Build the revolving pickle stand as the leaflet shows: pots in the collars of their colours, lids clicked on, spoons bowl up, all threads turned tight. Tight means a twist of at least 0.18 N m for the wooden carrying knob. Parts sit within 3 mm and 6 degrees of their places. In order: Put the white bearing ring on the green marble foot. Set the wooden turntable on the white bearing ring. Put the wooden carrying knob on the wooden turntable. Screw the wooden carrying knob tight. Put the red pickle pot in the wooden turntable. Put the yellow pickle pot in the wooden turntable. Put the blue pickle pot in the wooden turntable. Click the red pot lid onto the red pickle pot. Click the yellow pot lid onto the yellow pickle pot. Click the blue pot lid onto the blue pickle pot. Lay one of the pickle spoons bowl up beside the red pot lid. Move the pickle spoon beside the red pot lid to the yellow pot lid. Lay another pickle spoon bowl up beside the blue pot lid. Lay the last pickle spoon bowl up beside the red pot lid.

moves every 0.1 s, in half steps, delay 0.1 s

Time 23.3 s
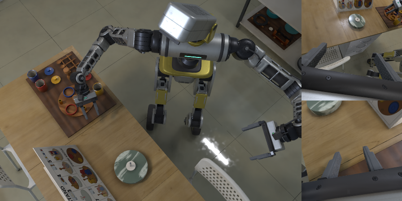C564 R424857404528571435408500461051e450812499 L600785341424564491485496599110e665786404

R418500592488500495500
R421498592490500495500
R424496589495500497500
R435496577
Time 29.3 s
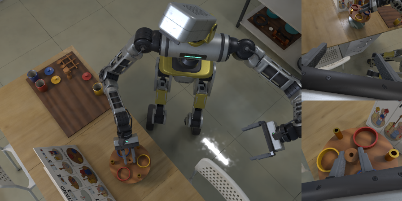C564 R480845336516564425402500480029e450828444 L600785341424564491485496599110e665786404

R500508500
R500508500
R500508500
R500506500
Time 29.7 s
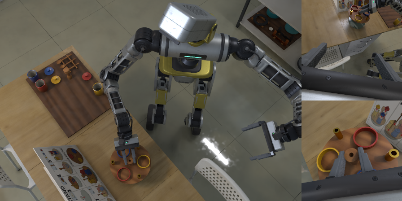C564 R480847336516564425402500480029e451828444 L600785341424564491485496599110e665786404

R500504500
hold
hold
hold
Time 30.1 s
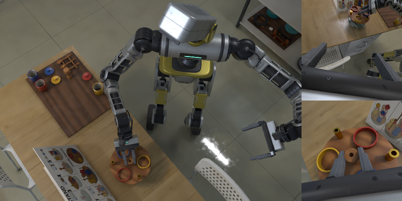C564 R480848336516565425402500480029e451828444 L600785341424564491485496599110e665786404

R500516500
R500534500
R500548503
R500570503
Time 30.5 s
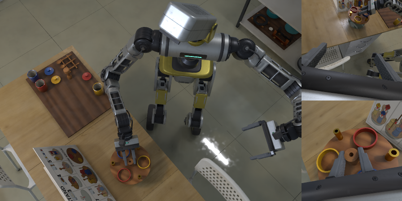C564 R480852336516563424402500480030e452829446 L600785342424564491485497599110e665786404

R501558499
R501524501
hold
R499504501
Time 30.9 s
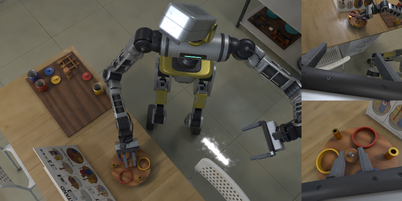C564 R480861336516564425402500480029e454831447 L600785341424564491485496599110e665786404

hold
hold
R500500500500500500517
hold
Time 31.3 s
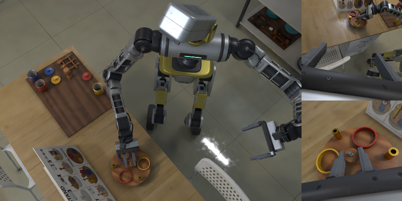C564 R480861336516564425402500480041e454831447 L600785341424564491485496599110e665786404

hold
hold
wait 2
R496486514
R493470531500502500500
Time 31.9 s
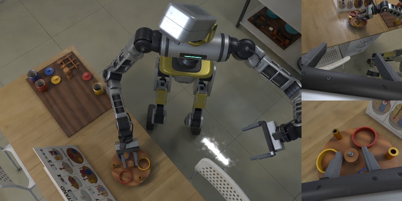C564 R479859338516564425402500480046e453831448 L600785341424564491485496599110e665786404

R479460554504506502500
R461456573508512500503
R441464587517524501500
R428474597523536501504
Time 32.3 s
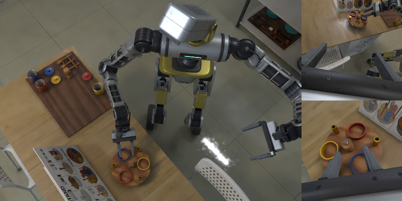C564 R472851352508569428401501490049e446826459 L600785341424564491485496599110e665786404

R418482600525540501500
R414488601527542500500
R412490600529542496500
R414490601527542494500
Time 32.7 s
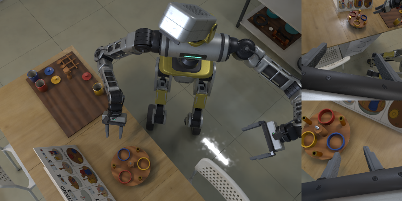C564 R454847374489582443402501520053e442819473 L600785341424564491485496599110e665786404

R415490603526540493500
R418488600523536493500
R429486588516526494500
R442486573510516496500
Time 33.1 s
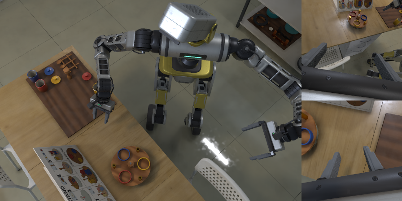C564 R437844394481590460410501544053e443814486 L600785341424564491485496599110e665786404

R459490553
R476494533
R489498515
R496500504
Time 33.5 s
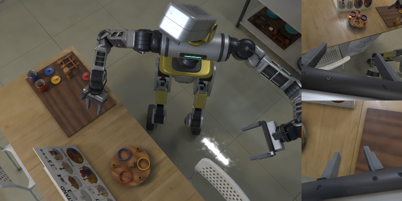C564 R431843402481591462411501546053e446814492 L600785341424564491485496599110e665786404

hold
hold
R499500501
R490502507503502500500
R469508522507508499500
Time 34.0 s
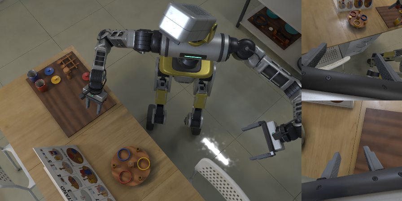C564 R430843403481591463412500547053e446813492 L600785341424564491485496599110e665786404

R442514544514518498500
R418518571519526494500
R400516595522532491500
R392510619525536489500e499474525
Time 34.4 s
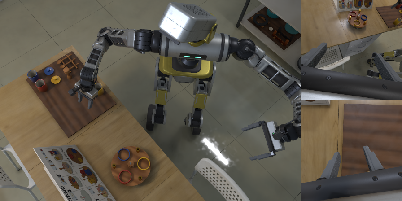C564 R413846417480596479421497562053e447811495 L600785341424564491485496599110e665786404

R396502636524540484500e497468527
R407490642519542483500e500468527
R423482642514540482500e500468527
R440476631509536484500e500470524
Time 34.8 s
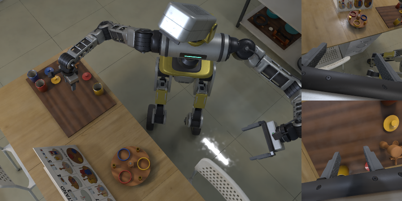C564 R391844451491600499445496583053e446805501 L600785341424564491485496599110e665786404

R458472612505532485500e500474518
R472474589502526487500e499478514
R481480563500518492500e499484511
R491488535499510496500
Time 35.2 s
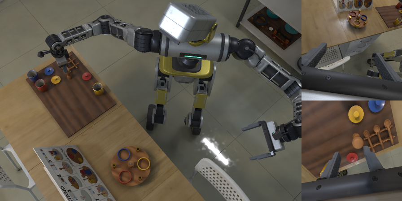C564 R386839467499600500459500591053e446800504 L600785341424564491485496599110e665786404

R496494514
hold
hold
hold
hold
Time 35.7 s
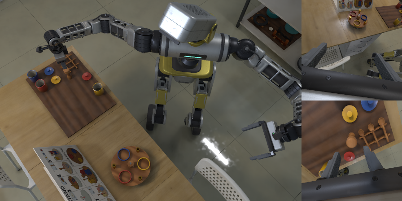C564 R386839469500600500461500592053e447800505 L600785341424564491485496599110e665786404

R499516499
R499534499
R499548499501500499500
R500556500
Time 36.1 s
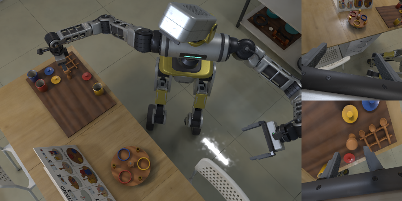C564 R386845468500600500461500592053e447801504 L600785341424564491485496599110e665786404

R499560499
R499558499
R499546499
R500532500
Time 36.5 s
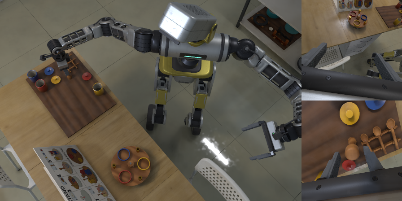C564 R385857468500600501461500592053e448804503 L600785341424564491485496599110e665786404

R500516500
hold
hold
R500500500500500500460
R500500500500500500460
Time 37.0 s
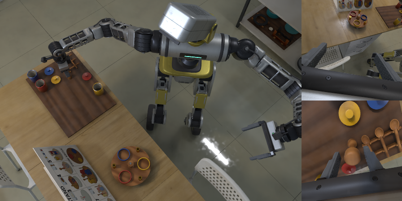C564 R385859468500600501461500592042e448805503 L600785341424564491485496599110e665786404

R500500500500500500460
R500500500500500500490
R500500500500500500490
R500500500500500500490
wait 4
Re503514492
Re508534479
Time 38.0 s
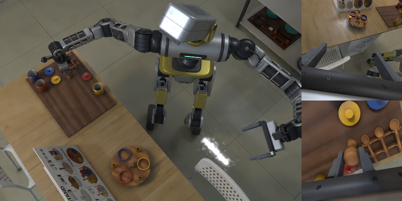C564 R385859468500600501460500592032e449806502 L600785341424564491485496599110e665786404

R500500500e512546471
Re510546467
Re509544462
Re509540459
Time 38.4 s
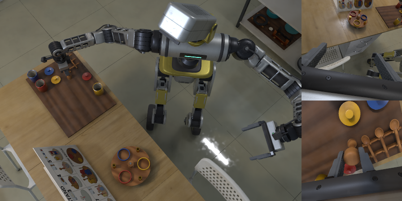C564 R385859468500600500461500592032e451816495 L600785341424564491485496599110e665786404

Re507538456
Re505532461
hold
hold
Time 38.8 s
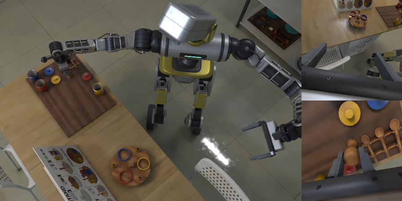C564 R385859468500600500461500592032e452822488 L600785341424565491485496599110e665786404

R500498500
R502488493
R509476484e496488514
R522474459500496500500e496480525
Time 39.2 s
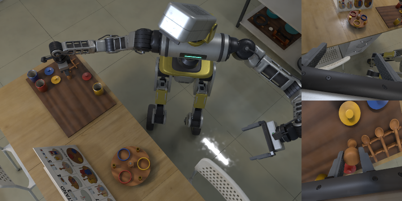C564 R386857467500600500461500592032e452821489 L600785341424565491485496599110e665786404

R536478433500492500500e494474529
R547480412500480500500e486466529
R556482401499462499500e479470513
R562482396499440499500
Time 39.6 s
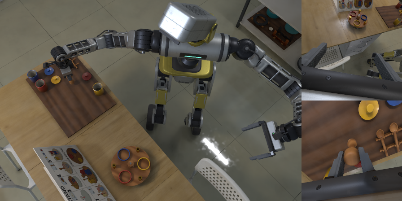C564 R396852449500600501446499584032e449815494 L600785341424564491485496599110e665786404

R561480394499422499500
R558480394499410499500
R558482397499404499500
R559482398499400499500
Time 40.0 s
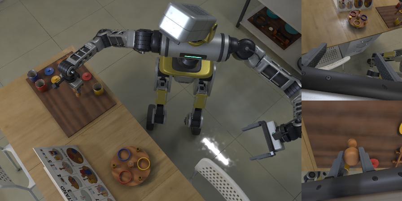C564 R407849429499600501410499544032e441810489 L600785341424565491485496599110e665786404

R561482397499400499500
R560482396499400499500
R558482400499402499500e450452429
R552482411497414500500e458448433
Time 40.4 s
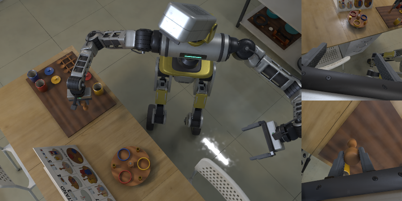C564 R420845408499600502404500472032e430800476 L600785341424565491485496599110e665786404

R545486422496426498500
R542488430497432497500
R533490444499444499500e478446445
R524490455497456500500e494490454
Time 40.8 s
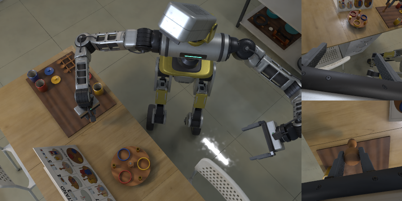C564 R430843392499600501433500426032e423786462 L600785341424565491485496599110e665786404

R524490457497460500500
R525492459500460500500
R527494455500456500500
R542490436497438500500
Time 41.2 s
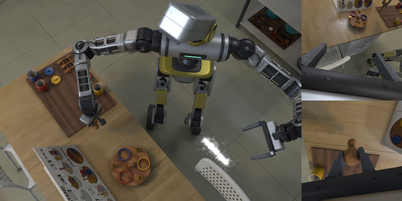C564 R436841383499600500459500409032e425794452 L600785341424565491485496599110e665786404

R555486418497418500500
R565484407499406501500
R568484402499402501500
R571484402500404500500
